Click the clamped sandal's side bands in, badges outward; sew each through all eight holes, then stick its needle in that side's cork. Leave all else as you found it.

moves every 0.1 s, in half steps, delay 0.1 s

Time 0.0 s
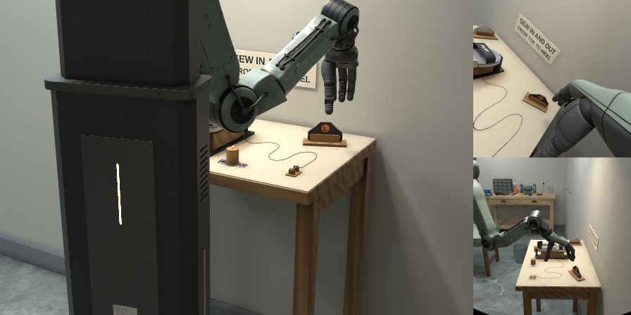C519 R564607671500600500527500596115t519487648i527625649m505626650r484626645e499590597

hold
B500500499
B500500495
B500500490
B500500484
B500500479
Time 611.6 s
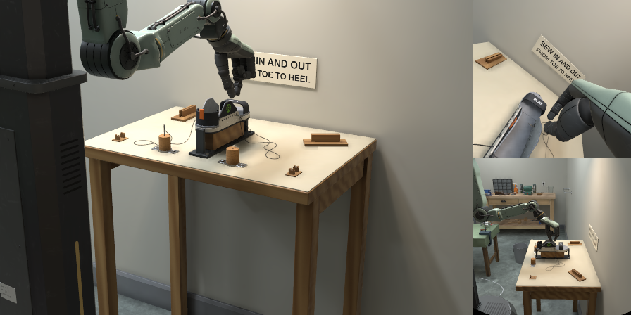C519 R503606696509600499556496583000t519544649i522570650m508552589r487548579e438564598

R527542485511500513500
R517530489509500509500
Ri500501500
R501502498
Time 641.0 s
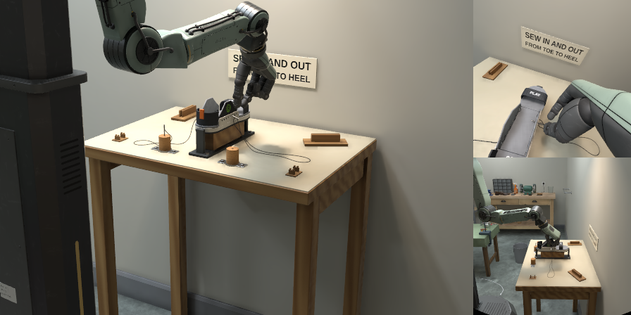C519 R506612692466594505561518577001t520542649i521570650m508553589r487548579e449562604

R484480505491494467500
R481480510491494467500
R475482512491494467500
R474482513491494467500
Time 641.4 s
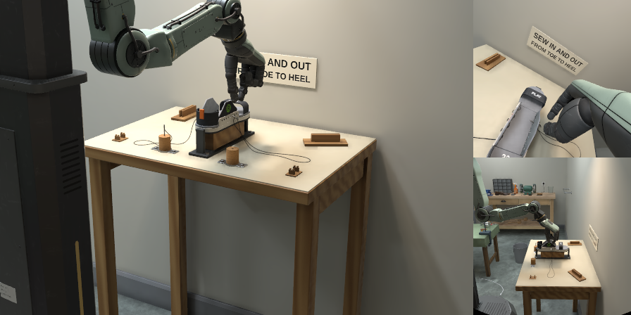C519 R503608693494600496561507579001t520542649i521570651m508553589r487548579e442563601

R473486512491494470500
R481490510495496479500
R493496505498498492500
R500500500
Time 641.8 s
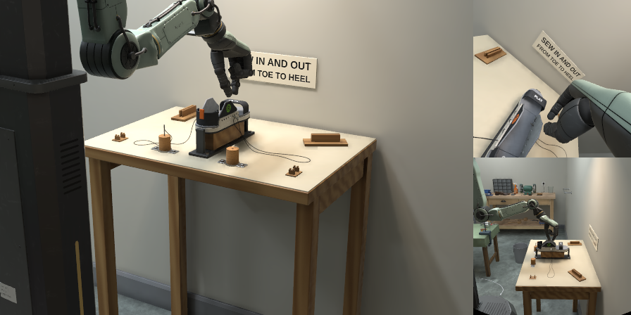C519 R499605695514599491559499581001t520542649i521570651m508553589r487548579e438564599

hold
hold
hold
hold
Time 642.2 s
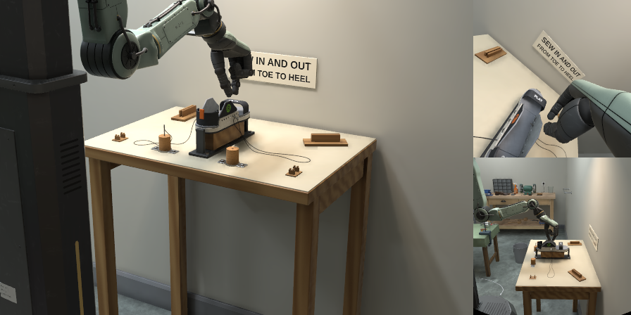C519 R500605695513599491558499581001t520542649i521570651m508553589r487548579e438564599

hold
R496500503498502499500i500499500
R482506513497504494500i500498500
R466514520495504488500t500501500i500497499m500499499r500500499
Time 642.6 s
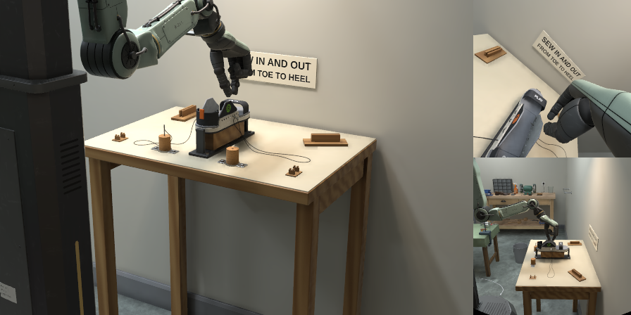C519 R499605695514599491559500581001t520542649i521570651m508553589r487548579e438564599

R473530515495502488500i500499500m500499500r500500501
R490544506497502494500t500502500
R503548499m500500501r500500501
R507542495
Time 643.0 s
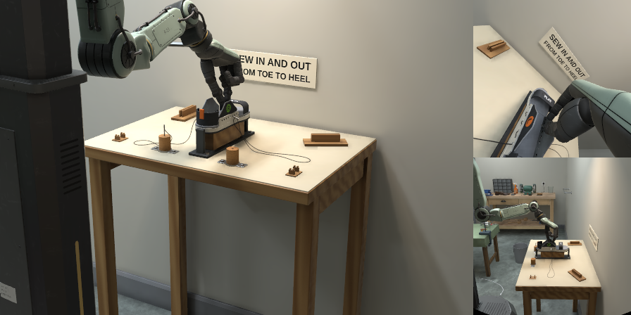C519 R494611698520597487561498579000t520543649i522568651m508552589r487548580e436564599

R507534495
R505526496
R504516497
R503508499
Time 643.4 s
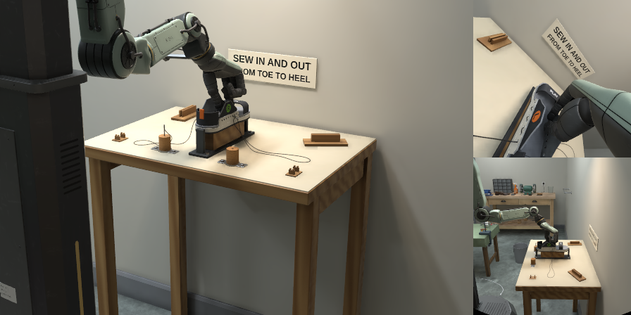C519 R496619697520597487561498579000t520544649i522569651m508552590r487548580e436564599

R502502501
R500502500
hold
hold
Rm499500500
